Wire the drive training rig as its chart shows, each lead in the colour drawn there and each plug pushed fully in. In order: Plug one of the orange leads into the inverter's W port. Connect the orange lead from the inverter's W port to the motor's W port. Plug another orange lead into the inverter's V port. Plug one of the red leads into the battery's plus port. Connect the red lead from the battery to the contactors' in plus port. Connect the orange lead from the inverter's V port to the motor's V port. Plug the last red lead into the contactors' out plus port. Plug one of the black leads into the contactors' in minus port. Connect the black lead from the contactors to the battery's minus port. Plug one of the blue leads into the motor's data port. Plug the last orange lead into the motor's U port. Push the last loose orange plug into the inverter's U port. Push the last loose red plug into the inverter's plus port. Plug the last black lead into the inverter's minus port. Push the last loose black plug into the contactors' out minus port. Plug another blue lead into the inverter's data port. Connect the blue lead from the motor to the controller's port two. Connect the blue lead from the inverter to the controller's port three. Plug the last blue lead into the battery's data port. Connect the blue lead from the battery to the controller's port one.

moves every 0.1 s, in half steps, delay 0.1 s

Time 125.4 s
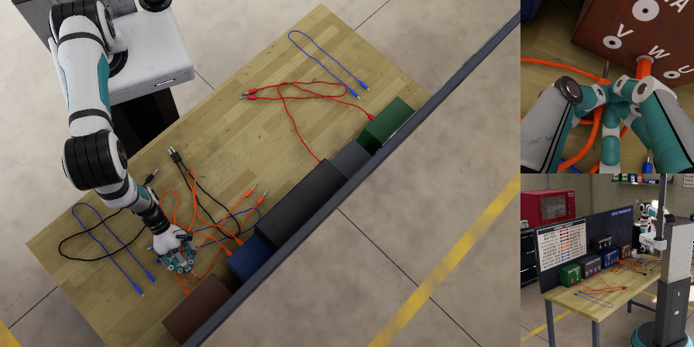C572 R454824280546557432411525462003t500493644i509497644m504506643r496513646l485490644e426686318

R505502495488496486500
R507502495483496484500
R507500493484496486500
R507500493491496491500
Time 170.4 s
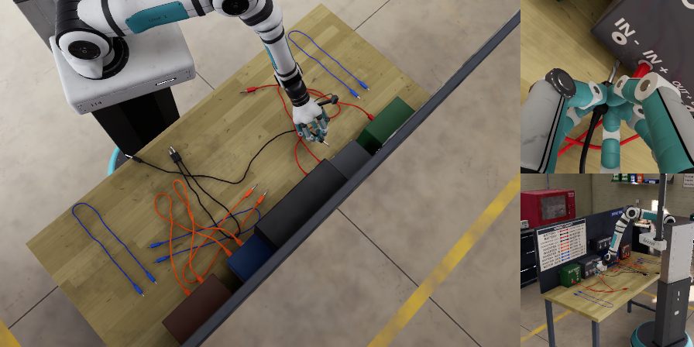C572 R560818386548571449419514443006t500490641i508497640m505508641r496513643l488490643e489677413

R521534491501516484500
R513524492500510490500
R505512493501506494500
hold
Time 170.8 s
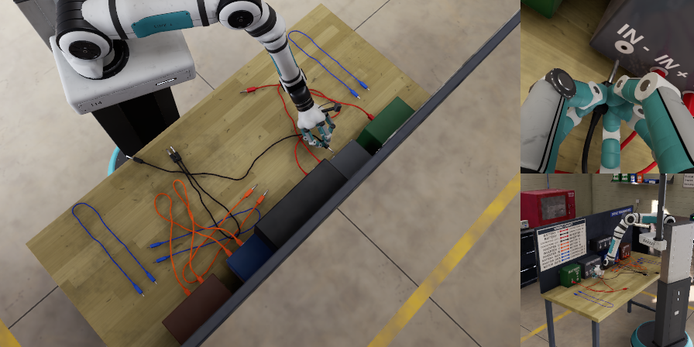C572 R565825384549567444415523453006t500490641i508497640m505508641r496514643l488490643e492689414

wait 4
R498498498
hold
hold
hold
R503496493500502502500t500515489i478507481m485480480r514474477l527516476
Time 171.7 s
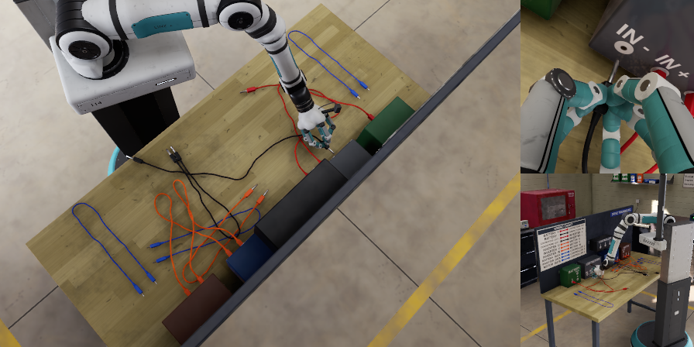C572 R565825384549567444415523453006t500490641i508497640m505508641r496514643l488490643e492690414

R508494487t500516488i477508479m485478478r514472475l529517474
R510496484t500516487i477508479m484478477l529517473
R508498487
R507498491502500500500
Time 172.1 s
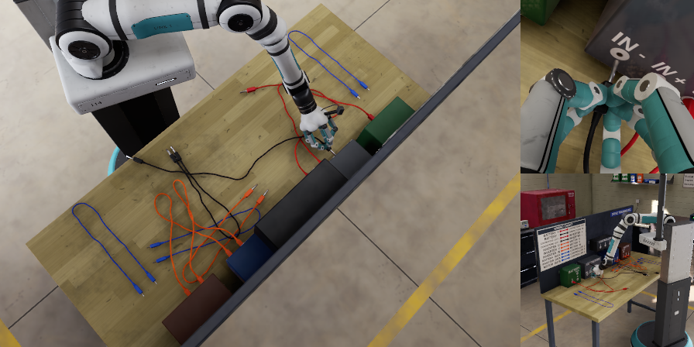C572 R567825382548567444414523454005t500490641i507498639m505507640r497513642l488490643e492690412

R505496493t500516488
R503496493500500500500
R503498493
R507498491
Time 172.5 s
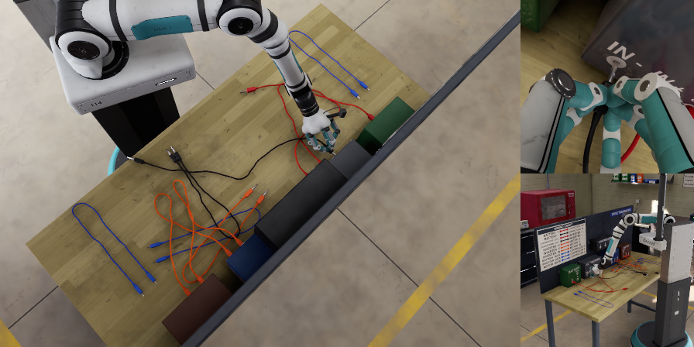C572 R569825380548568444414523454005t500490640i507498639m506507640r497513642l488490643e492691411

R510498488498500498500
R510498488497500496500
R512498486497500496500r514472475
R514498484
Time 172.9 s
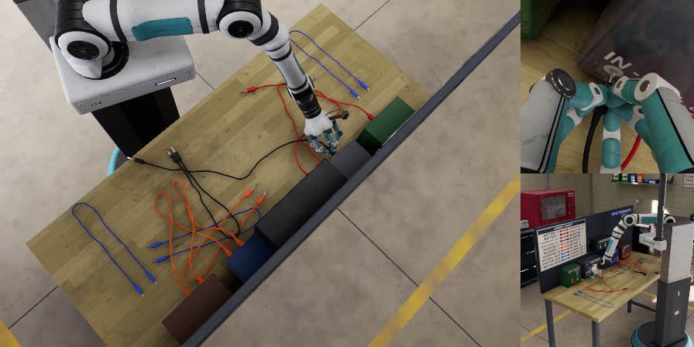C572 R571825378548567443414523454005t500491640i507498639m505507640r497513642l488490643e492692410

R513496482498500498500
R517496479
R517496479
R514496484
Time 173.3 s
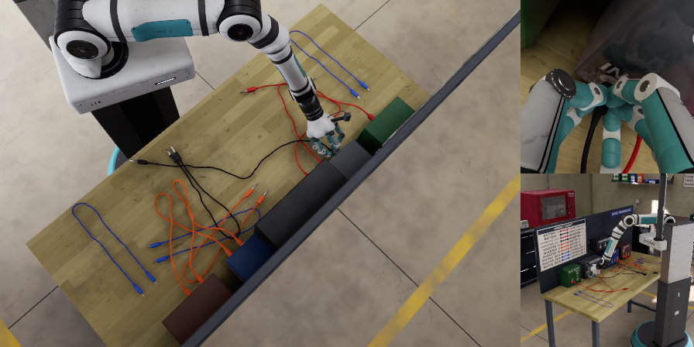C572 R573825376549566443414523453005t500491640i507498639m505508640r496513642l488490643e493694408

hold
hold
R505496491t500508495i488504491m492488490r508485489l516509489
R501496496t500501500i499500500m500499500r500499500l501500500
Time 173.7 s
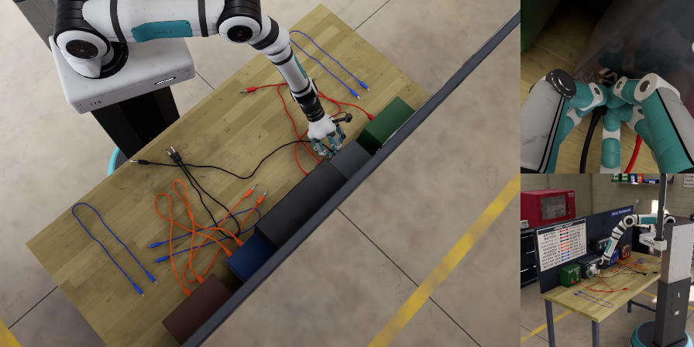C572 R573825375549566443414523453005t500491640i506498639m505508640r496513642l488490643e493694408

R498496498t500499500i501500500m500501500r500501500l499500500
R496496501m500501500
R491494506t500500499m500500499r500499499l500500499
R485492510t500500499i500500499m500500499r500499499
